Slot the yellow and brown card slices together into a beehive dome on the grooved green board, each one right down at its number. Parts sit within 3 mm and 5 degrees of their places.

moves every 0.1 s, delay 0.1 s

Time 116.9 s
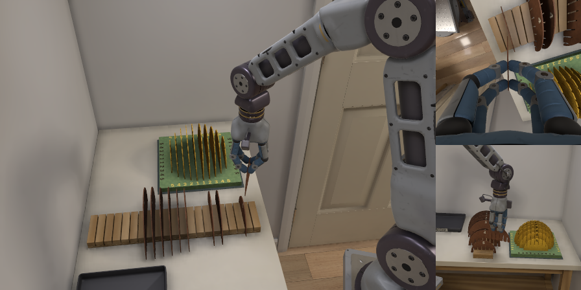C540 R521677445500600499403500523000t518493646i518506646m482506646r482493646e572558390

R489483537500518499500
R487485537500519499500
R485488538500519500500
R483489538501518500500
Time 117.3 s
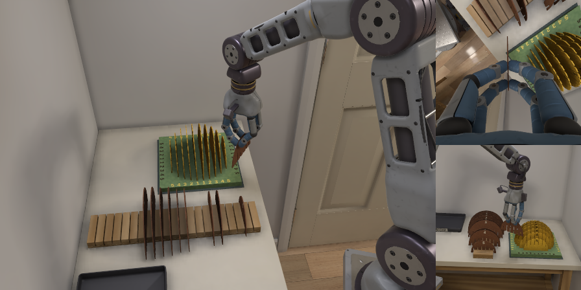C540 R517669461501600498413502549000t518493646i518506646m482506646r482493646e568561397

R482491538501518499500
R482493538500518499500
R481495538500518500500
R480496538500519500500
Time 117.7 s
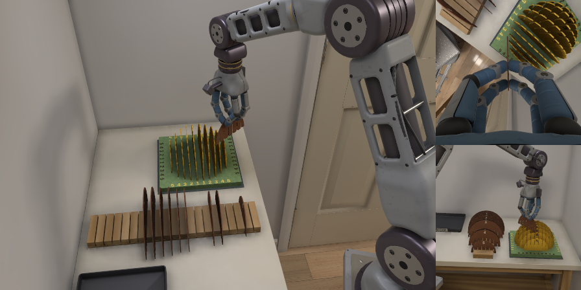C540 R509665477501600498429503570000t518493646i518506646m482506646r482493646e562568408

R479498537500519500500m500486493
R478501536500518500500
R476504534501518500500
R474509532501518499500
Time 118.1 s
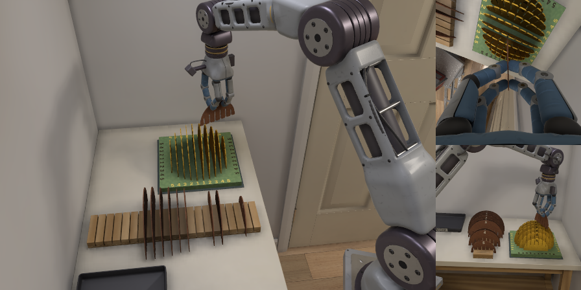C540 R500663493501600497451503587000t518493646i518506646m482506646r482493646e554580421

R472515526500518500500
R471521520500518500500
R475521511500515500500
R481519503500512500500
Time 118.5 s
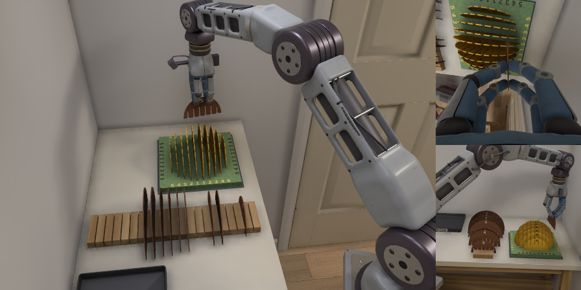C540 R489669504501600496477504597000t518493646i518506646m482506646r482493646e544596432

R490511500501507500500
hold
hold
R502505500500500502500
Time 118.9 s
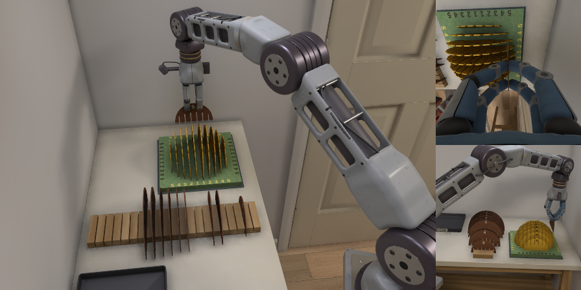C540 R483675505501600496488504599000t518493646i518506646m482506646r482493646e541602433

R504509500500500503500
R503507500
R501503500
R500503500
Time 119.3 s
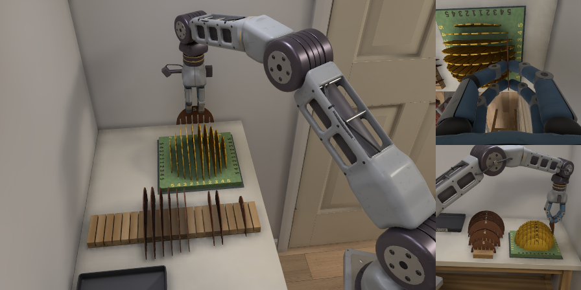C540 R484677505498600497488503599000t518493646i518506646m482506646r482493646e542600433

R500504500
R500507500
R500510500
R500513500
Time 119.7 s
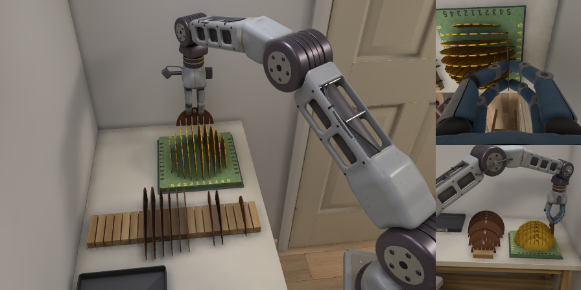C540 R484679505498600497488503599000t518493646i518506646m482506646r482493646e542600434

R500513500
R500514500
R500514500
R499513500
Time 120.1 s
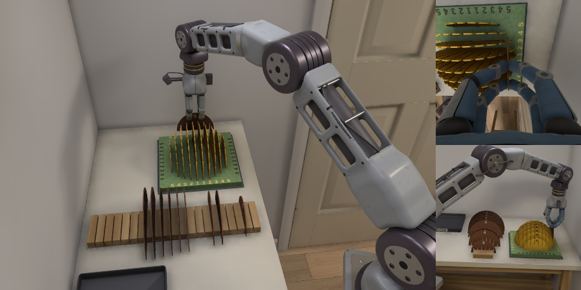C540 R484684505498600497488503599000t518493646i518506646m482506646r482493646e542602434

R500511500
R500512500
R500513500
R500515500
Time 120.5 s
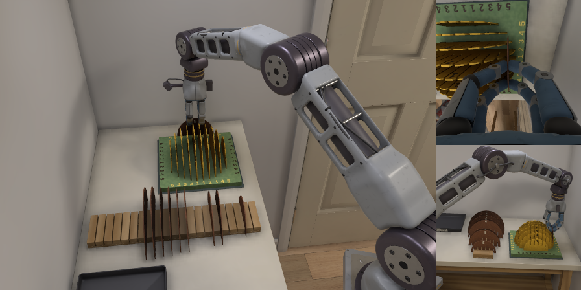C540 R484689505498600497488503599000t518493646i518506646m482506646r482493646e541603435

R500514500
R500512500
R500509500
R500506500
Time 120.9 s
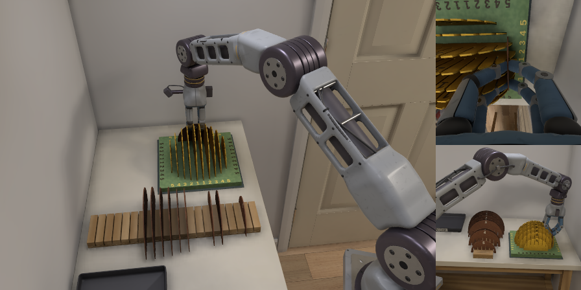C540 R484695505498600497488503599000t518493646i518506646m482506646r482493646e540605436

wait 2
R500501500t500505497i500493497m500493497r500508496
Rt500501500i500499500m500499500r500501500
R500500500t500499500i500501500m500501500r500499500
R500498500
R500488500t500499500i500501500m500501500r500499500
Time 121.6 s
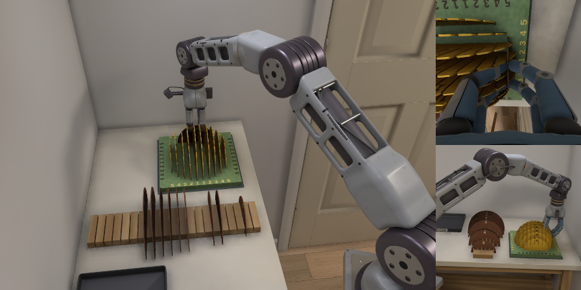C540 R484695505498600497488503599000t518492646i518508646m482507646r482492646e540605436

R500475500500499500500
R501463500501494501500t500498499i500502499m500502499r500498499
R501460499501489502500t500498500i500502500m500502500r500498500
R503462495502485503500i500503500m500503500r500498500
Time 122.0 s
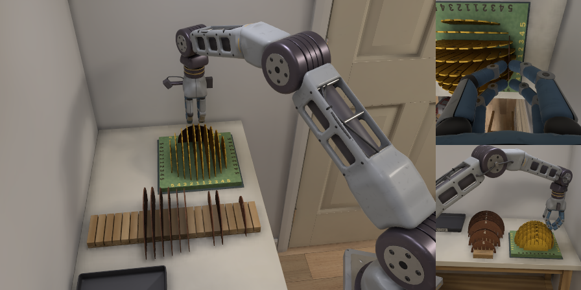C540 R484684505497600497482502598002t518490646i518509646m482509646r482491646e542602434

R505470489502484503500t500499501
R507481478503483503500
R508493469503482503500t500499500r500499500
R509500463503482503500
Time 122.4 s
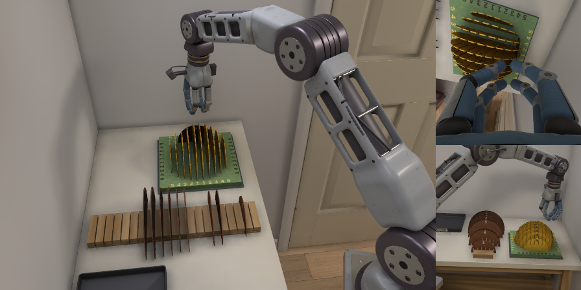C540 R487673498493600500459497591006t518489647i518511646m482511646r482489646e546590428

R510504463502482503500
R509505462502482503500
R509506463503482503500
R509506463503482503500
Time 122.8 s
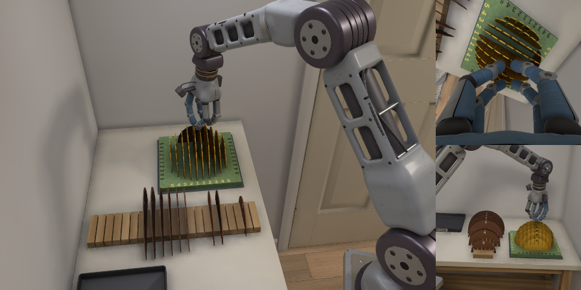C540 R491675482488599502436491576007t518488646i518511646m482511646r482489646e553577416

R510506463502482503500
R509506463502482503500
R509506463502482503500
R509506463502482503500
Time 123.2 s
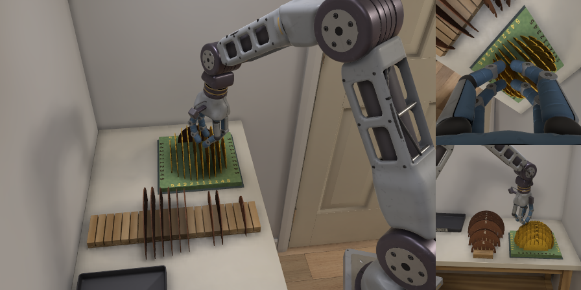C540 R494678466483599502419485556007t518488646i518511646m482511646r482489646e558568406

R509506463502482503500
R509506463503482503500
R509506463503481503500
R509506463502481504500
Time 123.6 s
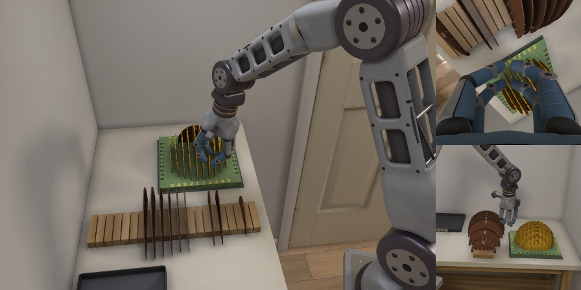C540 R498680450478598502407479531007t518488646i518511646m482511646r482489646e564563397

R509507463502482503500
R509507463502482503500
R507508464502482503500
R506508469502484503500
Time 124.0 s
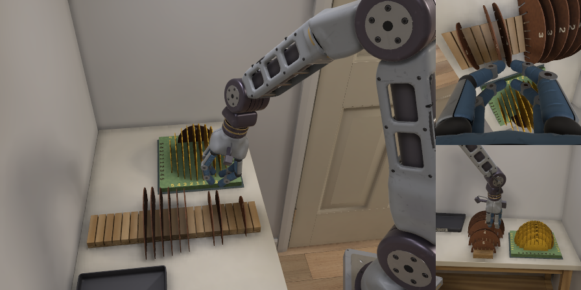C540 R502683434473596499404473504007t518488646i518511646m482511646r482489646e568559389

R504508475502487502500
R502505486501493501500
R501502495
hold
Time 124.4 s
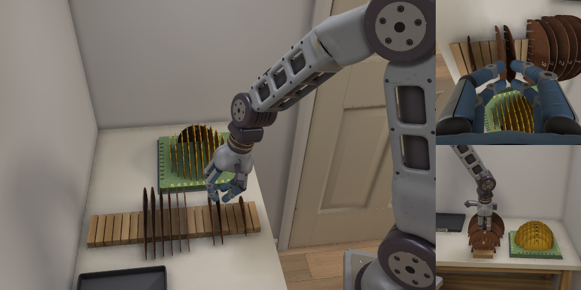C540 R503686426471596497405471489007t518488646i518511646m482511646r482489646e570557385

hold
R499508500
R499516499
R499517500
R500512500
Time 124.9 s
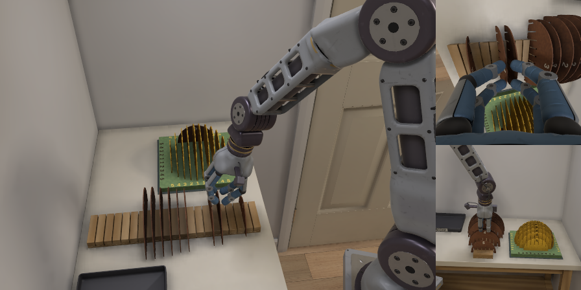C540 R503689425471596497405471489007t518488646i518511646m482511646r482489646e568558387

R500508500
R500505499
R500502500
hold
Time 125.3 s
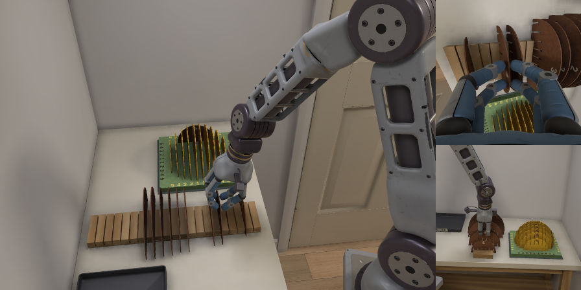C540 R503693425471596497405471489006t518488646i518511646m482511646r482489646e566559389

Ri500501501m500501501
hold
Rt500501501i500500501m500500501r500501501
Rt500504500i500496500m500496500r500504500
Rt500505500i500495500m500495500
Rt500506500i500495500m500495500r500505500
Rt500503500i500498500m500495500r500505500
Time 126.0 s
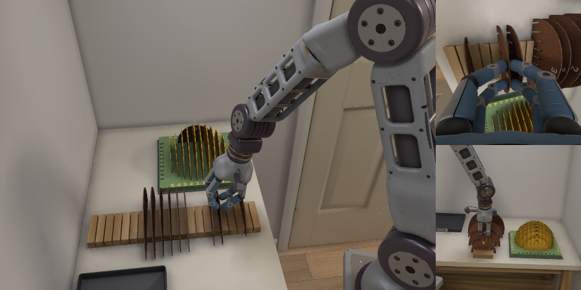C540 R503693425471596497405471489001t518491647i518509647m482509647r482491647e566559389

Rt500504498i500494497m500494497r500505498
R500500500500500499500t500507495i500487493m500487493r500511494
R499498499500499493500t500511494i500482491m500483490r500516491
R497496499501500485500i500484492m500484492
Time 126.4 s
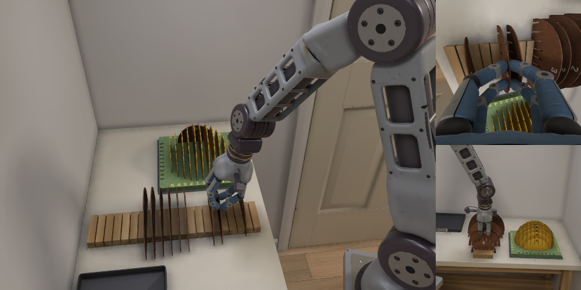C540 R503693425472596497405472489000t518493647i518507646m482507647r482493647e566559389

R497495500503500481500
R497494501503500481500m500486493r500515493
R498489501502500488500
R499484500501500495500
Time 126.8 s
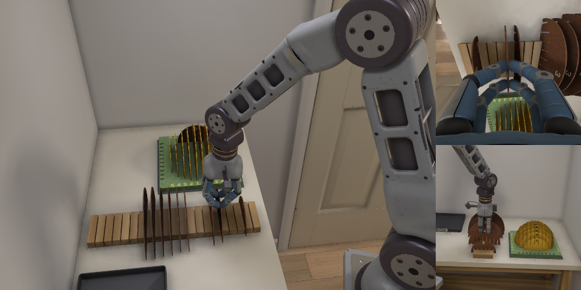C540 R503691425496600499401496488000t518493646i518506646m482506646r482493646e560561388

R501487500
R500496500
hold
hold
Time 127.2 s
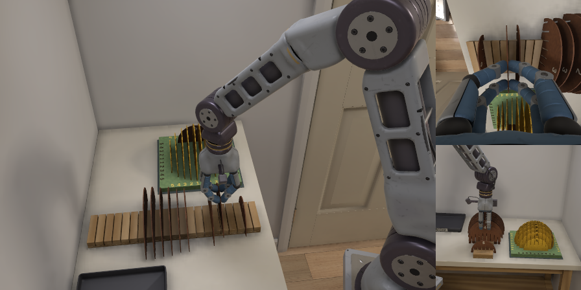C540 R503687425500600500401500488000t518493646i518506646m482506646r482493646e561560386

R500488500500506500500
R500475502500512500500
R499466506500515500500
R498465510500517500500
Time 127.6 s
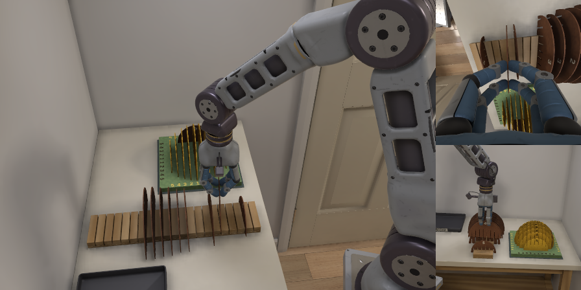C540 R503680426500600500400500499000t518493646i518506646m482506646r482493646e563559385

R496466516500518500500
R495470523500519500500
R494476529500519500500i500486493r500515492
R494482533500518500500
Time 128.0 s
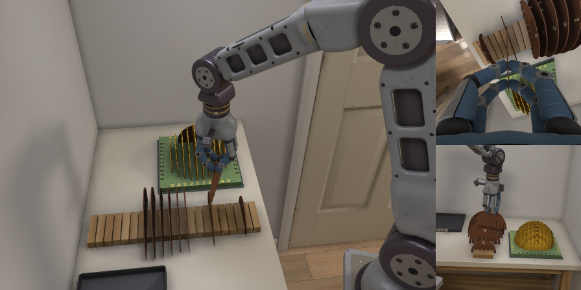C540 R501666434500600500404500527000t518493646i518506646m482506646r482493646e567558384

R493488536500518499500
R493492537500518499500
R492496538500518500500
R492497538500518500500
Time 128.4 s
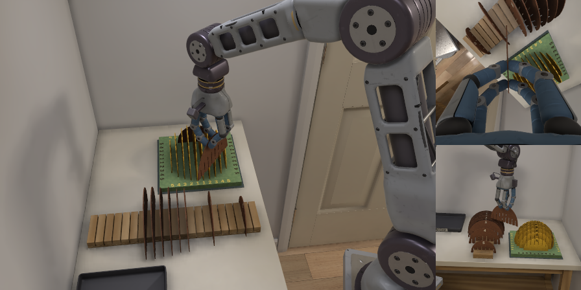C540 R498661449501600499414501551000t518493646i518506646m482506646r482493646e563561391

R493498539500519500500
R493499539501519500500
R492499538501518500500
R492499538500518500500
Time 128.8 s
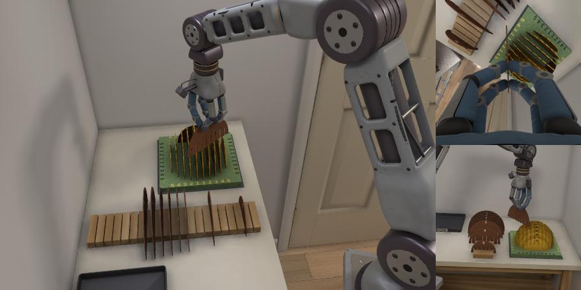C540 R495660466500600499432501573000t518493646i518506646m482506646r482493646e558567401

R492500539500518500500
R493500539501518500500
R492501538501518500500
R491502538500518500500
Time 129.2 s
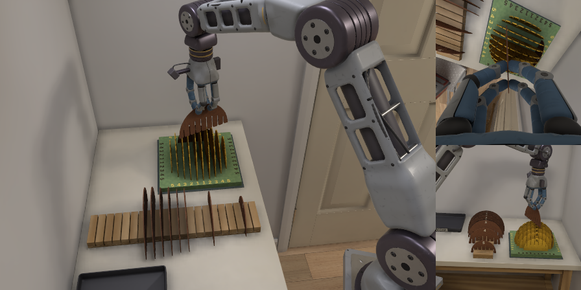C540 R491660483500600499454501589000t518493646i518506646m482506646r482493646e552575413

R489506537500518500500
R489509534501518500500
R490514526501516500500
R490516515500513500500
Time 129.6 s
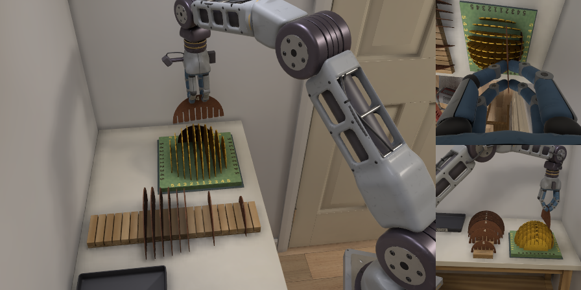C540 R487663498500600499479501598000t518493646i518506646m482506646r482493646e546587424

R493511506500507500500
hold
hold
R500500500i500487494m500487494
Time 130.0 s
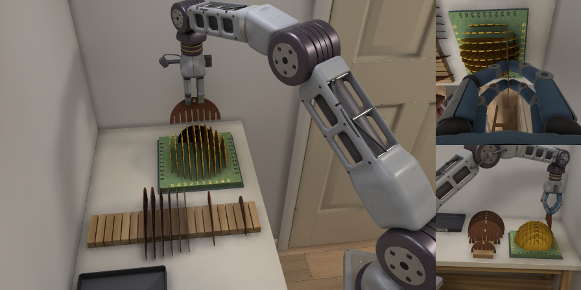C540 R485666500500600499488501599000t518493646i518506646m482506646r482493646e543593428

hold
R501502501500500501500
R501505501500500502500
R501505501
R501505500
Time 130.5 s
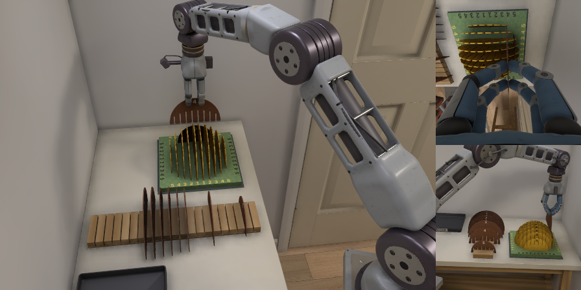C540 R485668501499600499488501599000t518493646i518506646m482506646r482493646e544593428

R500506500
R500509500
R500514500
R500518500
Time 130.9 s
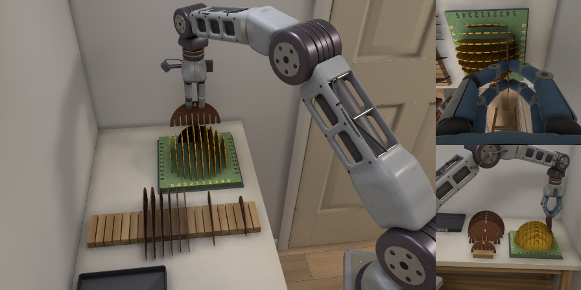C540 R485671501498600499488501599000t518493646i518506646m482506646r482493646e544593428

R500521500
R500521500
R500518500
R500514500
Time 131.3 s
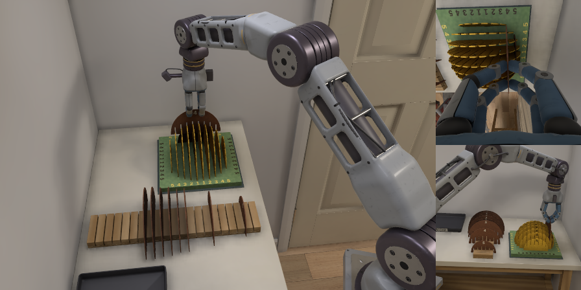C540 R485678501498600499488501599000t518493646i518506646m482506646r482493646e543595429

R500515500
R499520500
R499522500
R500522500
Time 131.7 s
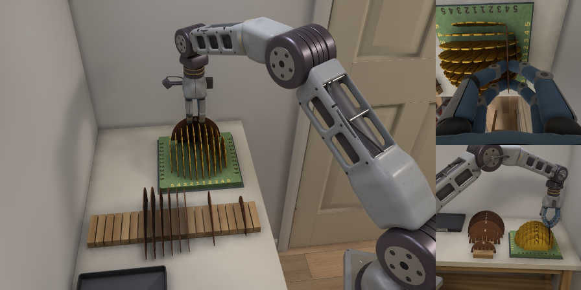C540 R485685501498600499488501599000t518493646i518506646m482506646r482493646e542596430

R500518500
R500512500
R500507500t500511494r500516492
hold
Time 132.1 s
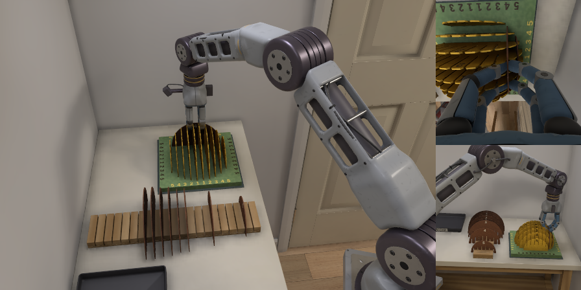C540 R485690501498600499488501599000t518493646i518506646m482506646r482493646e542598431

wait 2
R500502500t500506497i500494497m500494497r500508496
R500501500t500500501i500499500m500499500r500501500
Rt500499500i500501500m500501500r500499500
R500499500
R500489500t500499499i500501500m500501500r500499500
R499476500500499500500i500501500m500501500
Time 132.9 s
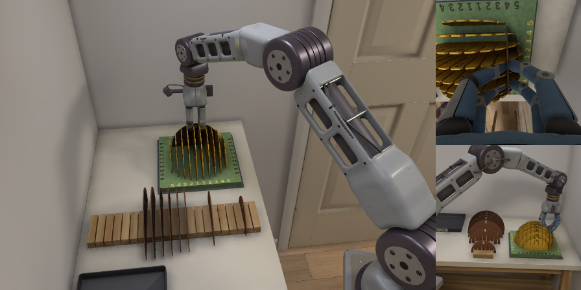C540 R485690501499600499488501599001t518491646i518508646m482508646r482491646e542598431

R499466500501493501500t500498500i500502500m500501500r500499500
R498465499502487502500m500503500r500498500
R498467493502484503500i500503500
R497473485502483503500
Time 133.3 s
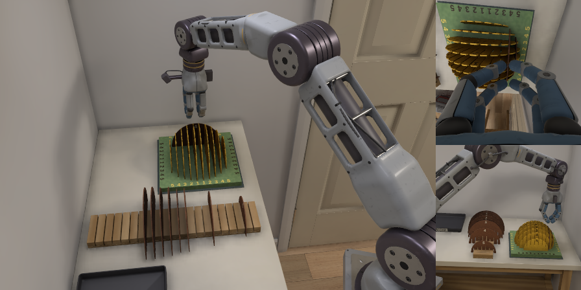C540 R484676500496600501475498597004t518490646i518509646m482509646r482490646e543594429

R497484476502482503500t500499500m500502500r500499500
R498495468502482503500
R499502464502482503500
R499504464503482503500
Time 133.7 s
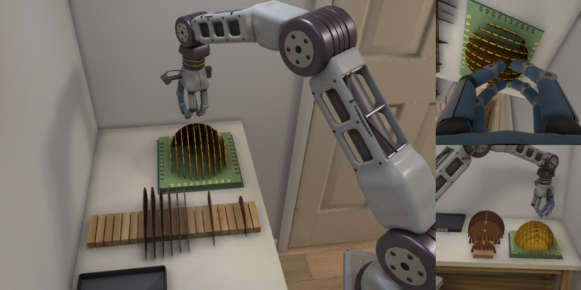C540 R483671489492600502451494587006t518489646i518511646m482511646r482489646e547583420

R499505464503483503500
R499505464502483503500
R499506464502482503500
R499506465502482503500
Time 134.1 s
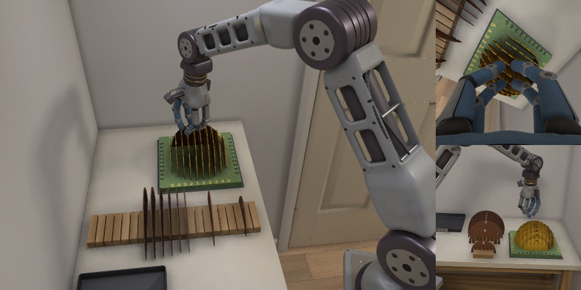C540 R482673474486599504430488571007t518489646i518511646m482512646r482489646e551574410

R499505464502482503500
R499505465502482503500
R499505465502482503500
R499506465502482503500
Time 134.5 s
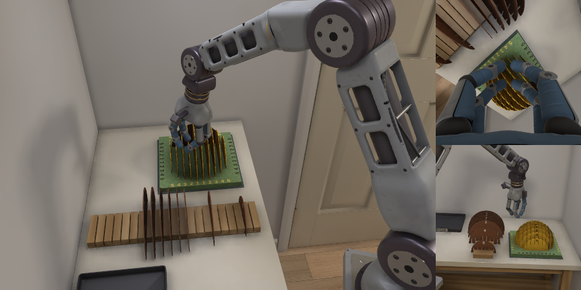C540 R482675458481598503415482549007t518488646i518511646m482512646r482489646e554568402

R499505464502482503500
R499505465502483503500
R499506465502483503500
R499506465502482503500
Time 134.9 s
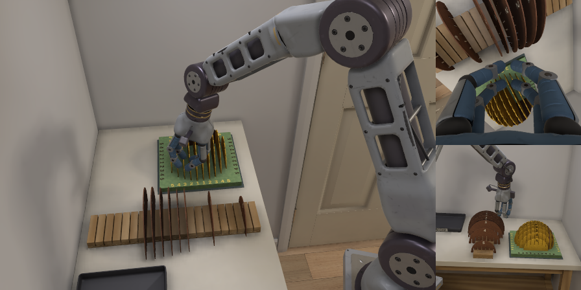C540 R481678443476597501406477524007t518488646i518511646m482512646r482489646e557564394

R500507464502482503500
R501508466502482503500
R502509470502484502500
R502508476502487502500
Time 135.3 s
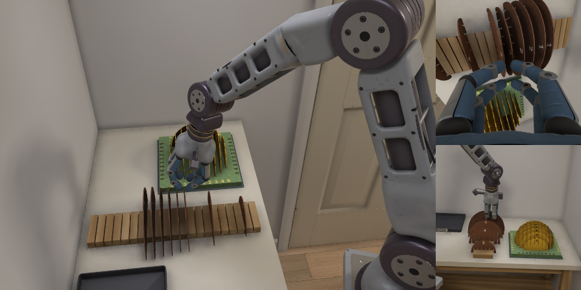C540 R481681428472596498404472498007t518488646i518511646m482512646r482489646e559561388

R501504486
hold
hold
hold
R500505500500499500500
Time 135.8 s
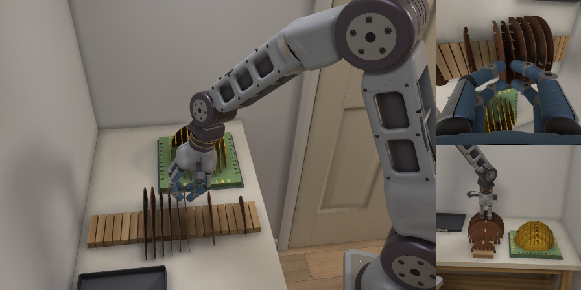C540 R482682423471596497405471489007t518488646i518511646m482512646r482489646e560561386

R500509499
R500511500
R500511500
R500511500
